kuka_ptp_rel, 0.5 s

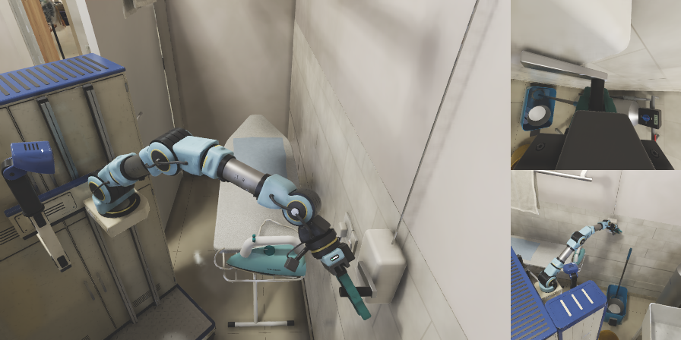R joints 78 49 0 50 -25 35 -29, 286 -990 1214, -9 -76 -65, -52 -52 68, 20. Torso joints 740. Camera -132 -1097 1846, 58 56 -59, 69 -72 -1

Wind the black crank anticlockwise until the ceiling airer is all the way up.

PTP_REL {A1 -9.50, A2 -10.32, A3 -4.35, A4 10.71, A5 -3.00, A6 2.31, A7 8.37}
GRIP(0.2)
